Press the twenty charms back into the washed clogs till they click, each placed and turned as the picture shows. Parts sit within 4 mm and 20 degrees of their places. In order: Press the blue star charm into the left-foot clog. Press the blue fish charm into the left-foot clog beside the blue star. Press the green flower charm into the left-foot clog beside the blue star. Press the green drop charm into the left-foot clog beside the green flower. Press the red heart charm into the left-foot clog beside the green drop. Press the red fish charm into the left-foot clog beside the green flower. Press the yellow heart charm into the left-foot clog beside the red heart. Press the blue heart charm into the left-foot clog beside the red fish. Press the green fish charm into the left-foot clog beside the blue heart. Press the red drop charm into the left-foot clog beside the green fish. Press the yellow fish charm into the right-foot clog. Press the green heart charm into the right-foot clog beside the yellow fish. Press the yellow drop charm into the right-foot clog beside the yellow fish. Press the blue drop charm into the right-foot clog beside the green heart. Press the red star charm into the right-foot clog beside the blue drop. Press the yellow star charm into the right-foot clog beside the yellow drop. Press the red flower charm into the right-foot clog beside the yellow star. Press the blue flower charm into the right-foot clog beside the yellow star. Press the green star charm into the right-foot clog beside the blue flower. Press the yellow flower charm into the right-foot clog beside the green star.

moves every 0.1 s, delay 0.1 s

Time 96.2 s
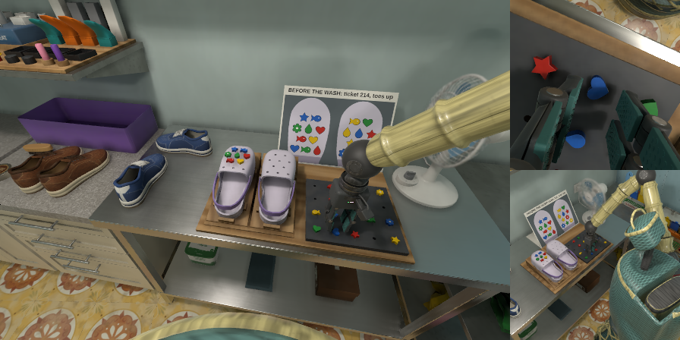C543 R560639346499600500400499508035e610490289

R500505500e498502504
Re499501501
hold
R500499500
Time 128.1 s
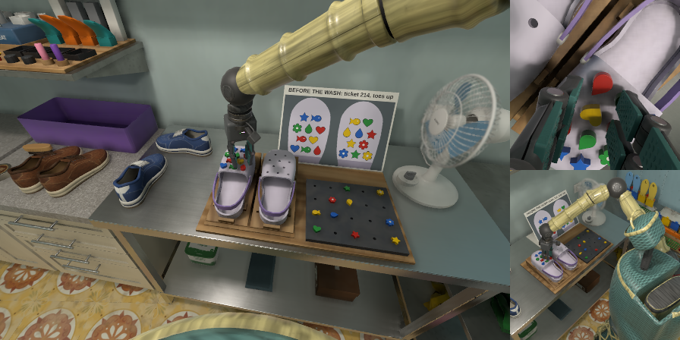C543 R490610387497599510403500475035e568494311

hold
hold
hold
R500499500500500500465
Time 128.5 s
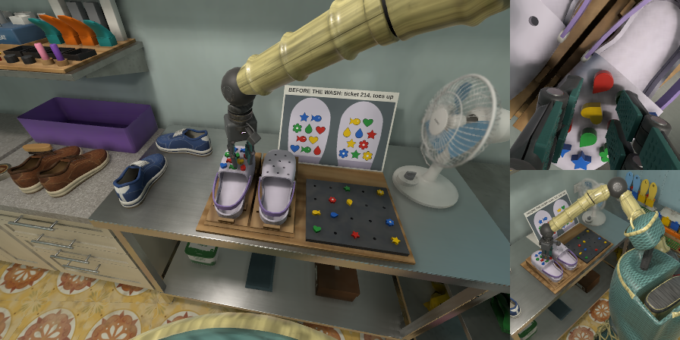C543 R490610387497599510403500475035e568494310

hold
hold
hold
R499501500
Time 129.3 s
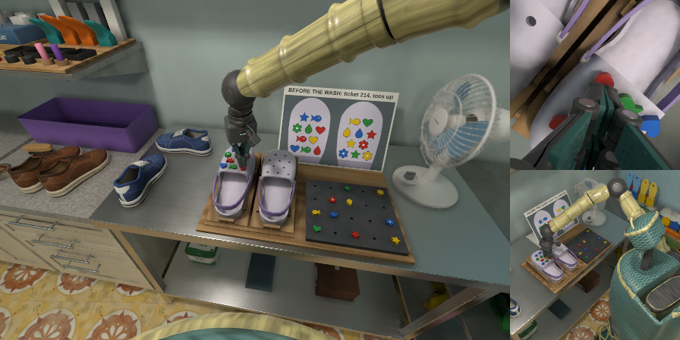C543 R490612387497599510403500475000e568495311

R500503500
R500491500
R500488500
hold
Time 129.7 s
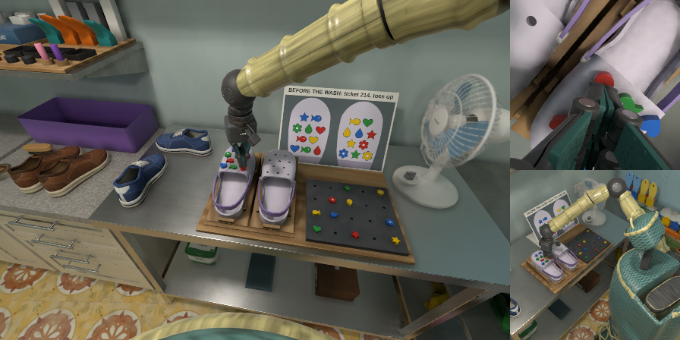C543 R490611387497599510403500475000e569495310

hold
hold
hold
R500499499
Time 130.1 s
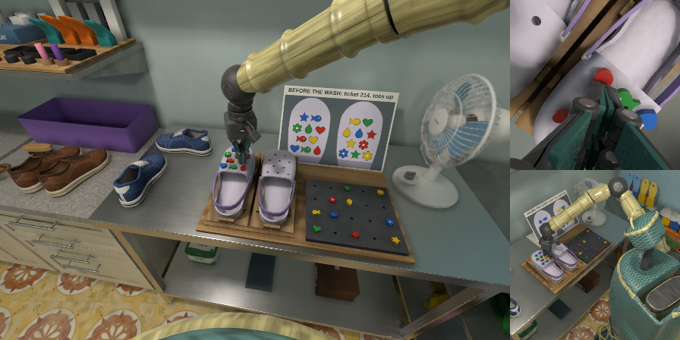C543 R490609387497599510403500475000e569494310

hold
hold
R500500500
hold
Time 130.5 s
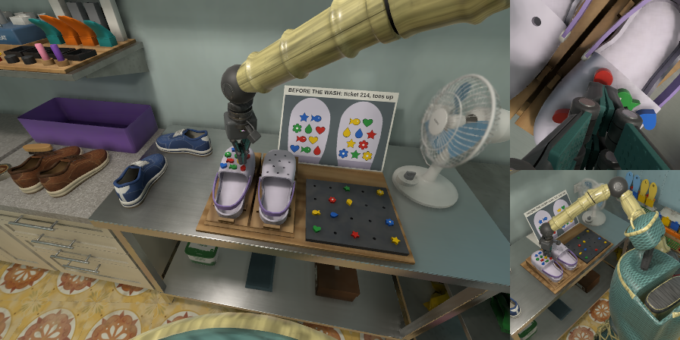C543 R490609387497599510403500475000e569494310

hold
R517495492495501498535e515502498
R535490485490503497500
R547488482492505499500
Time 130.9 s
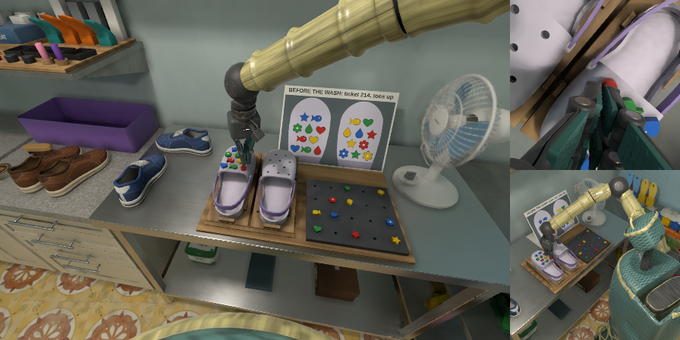C543 R495607385499600505403500476012e572494310

R552488480496505500500e539487479
R552489479499505499500e540486475
R552493479499505499500e538488473
R553498480499505500500e537491472
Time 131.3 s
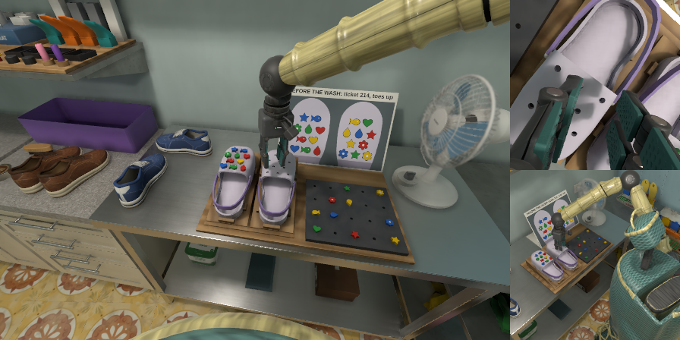C543 R519602375500600500401500484035e591488298

R553503480500505500500e537493474
R549512481500505499500e532497479
R545523482499505499500e527502486
R535537486499505500500e518508496
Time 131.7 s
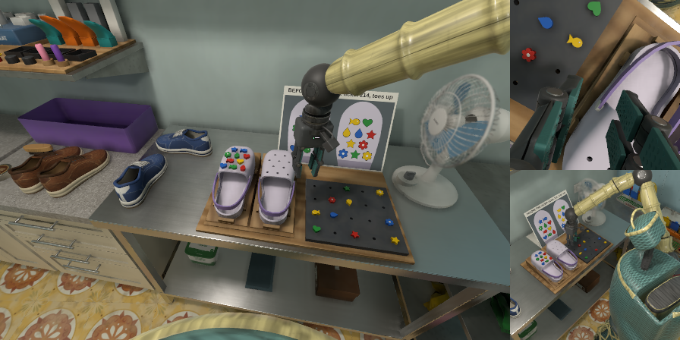C543 R538606368500600501400500490035e603486290

R525545490500505500500e509511506
R515547494500504499500e501514514
R508543497500504499500e495513518
R503535498
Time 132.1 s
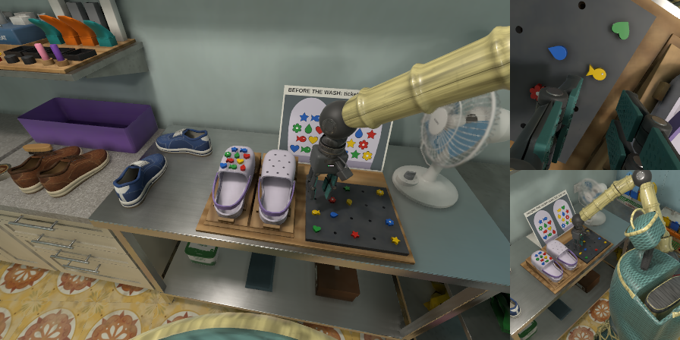C543 R548627364500600500400500498035e608493294

R501524499500502500500
R500513499
R499503500
hold
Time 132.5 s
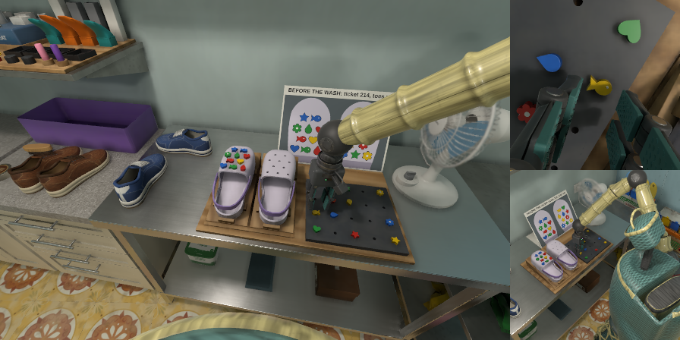C543 R549634364500600500400500500035e606495297

hold
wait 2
R499500500
hold
hold
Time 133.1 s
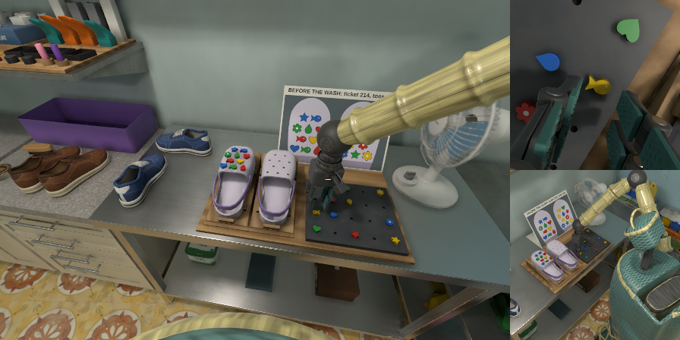C543 R548634364500600500400500500035e606495297

hold
R500510501
R500518501500499500500
R500518500e498509509
R500511500e499507506
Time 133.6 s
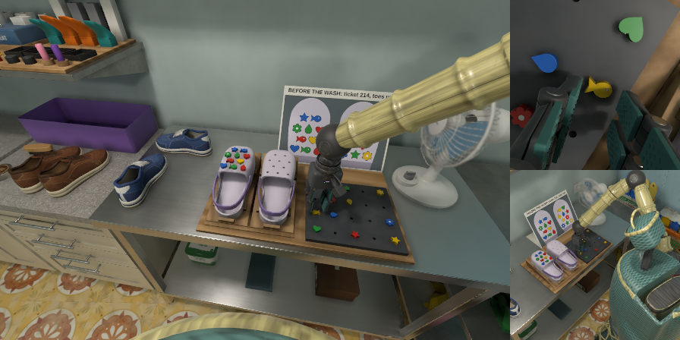C543 R548639364500600500400500499035e605498300

R500505499e499503503
Re499500501
R500500500
hold
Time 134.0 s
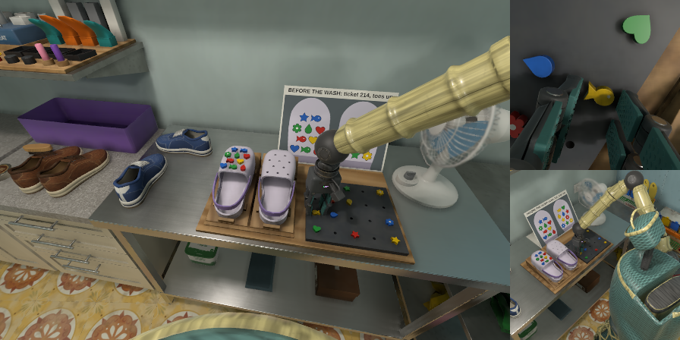C543 R549641364500600500400500499035e604498301

R500499500500500500485
hold
hold
hold
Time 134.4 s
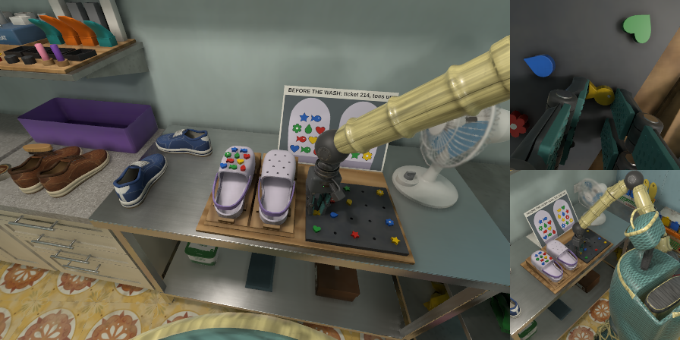C543 R549641364500600500400500499024e604498301

R500498500
R500488500500500500493
R500476500500498500504e506491488
R499471500500486499500e515496486
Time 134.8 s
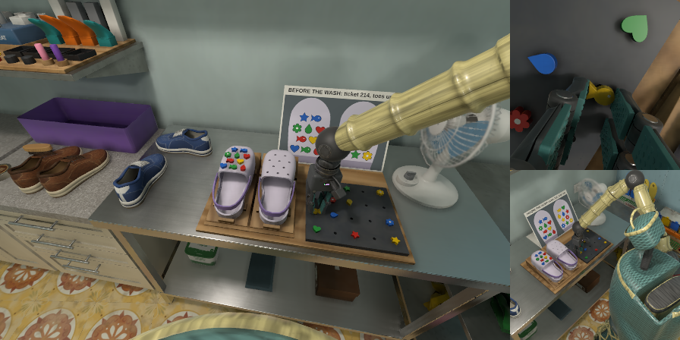C543 R549638364500600500400500499024e605497299

R498473501500472500500
R498473503500463500500
R496471505499459500500e524509492
R492470506499457500500e521512496
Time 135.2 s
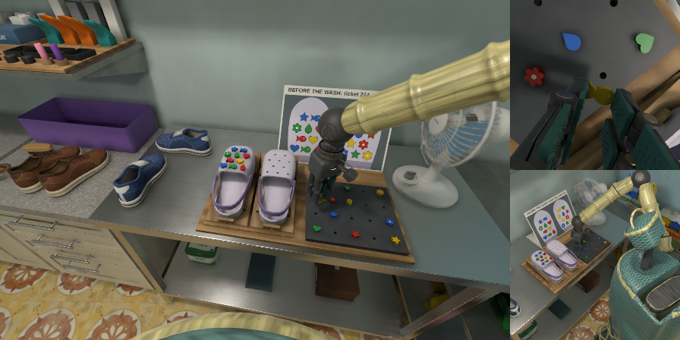C543 R547623365500600500414500449024e615498293

R490471509500457500500e516512499
R489474512500457500500e511513503
R486477514500457500500e507515508
R482480517500457500500e502516512
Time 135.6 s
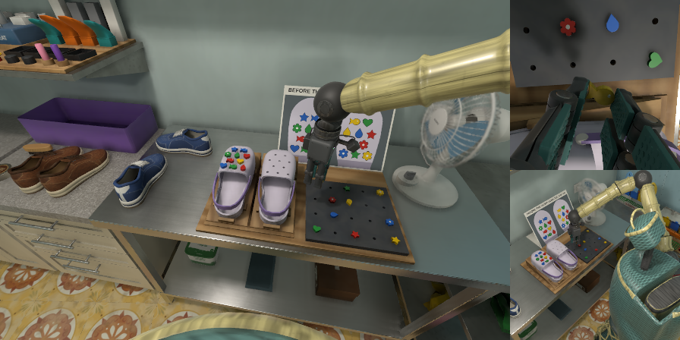C543 R543611370500600500463500407024e621504294

R480483519500457500500e498517516
R478487520500457500500e495518518
R477490521500457500500e492518520
R476494521501456500500e489520522
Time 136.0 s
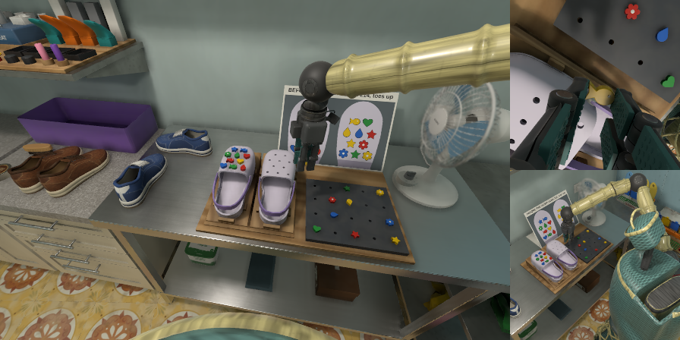C543 R535605377500600499519499402024e620509300

R476496522501456500500e488521522
R476499522500457500500e486522523
R477501522500458500500e485521522
R478503520500460500500e485520520
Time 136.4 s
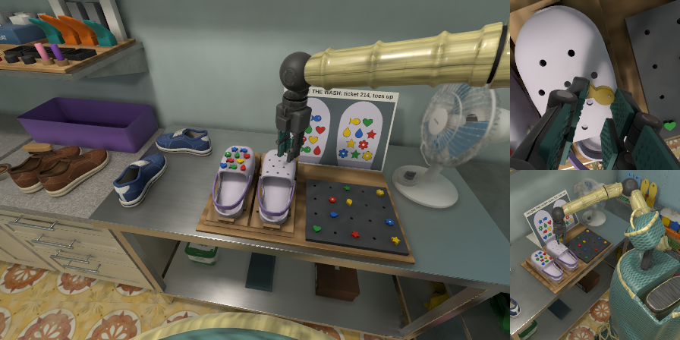C543 R525604387500600500575499434024e614519310

R480503517501464500500e487518517
R485502513501473500500e490514512
R490502510501481501500
R495501505500490501500
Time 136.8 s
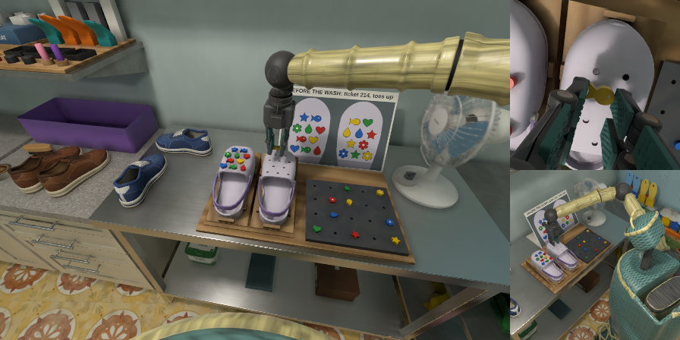C543 R517605394501600500597499476024e608526317

R499500501500497500500
hold
R499500499500500500500
hold
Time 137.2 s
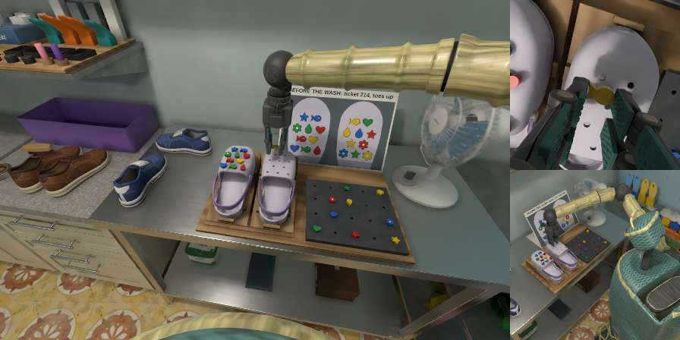C543 R517605395500600500598500482024e607528319

R501504503
R503509505
R502511504
R500511502
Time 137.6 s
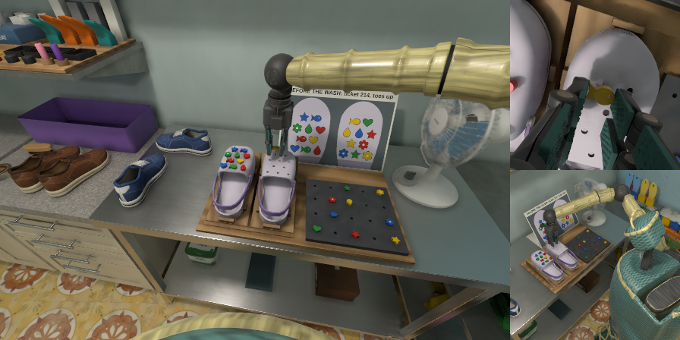C543 R517608396500600500598500482024e607529319

R499509500
R500507500
hold
R500501500
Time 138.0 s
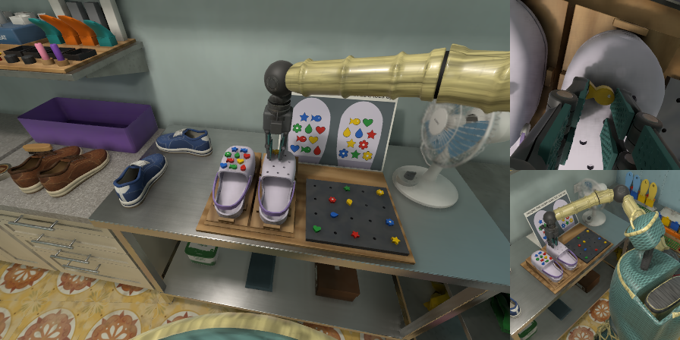C543 R518611396500600500598500482024e607530320

hold
hold
R500500500500500500511
R500500500
hold
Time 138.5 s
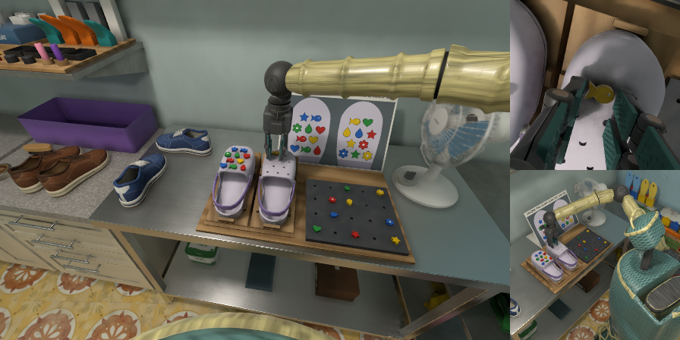C543 R517612396500600500598500482035e607530320

hold
R499498498497500500500
R499494495491500501500e497508505
R499493495490500502500
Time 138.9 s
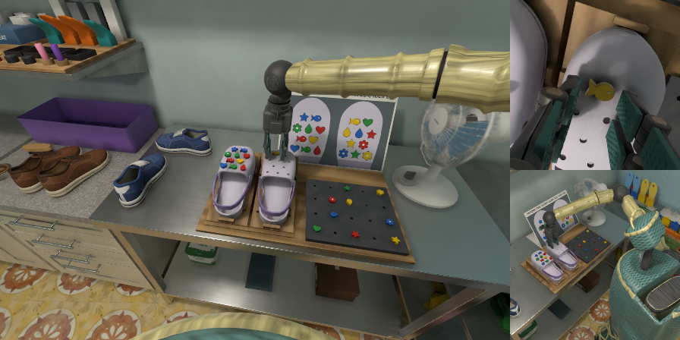C543 R517610395499600494598500482035e606532321

hold
hold
hold
hold
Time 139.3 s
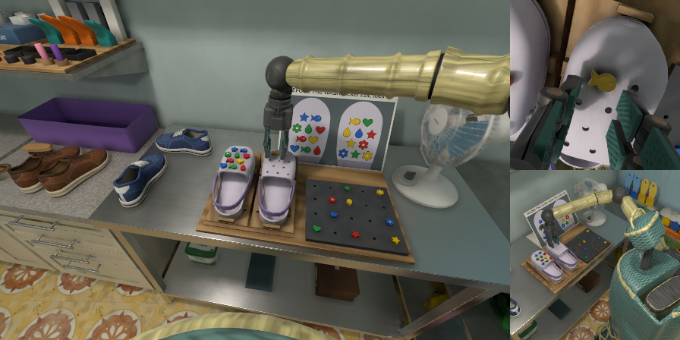C543 R517610395498599490598500482035e606533322

R499500500500500500465
hold
hold
hold
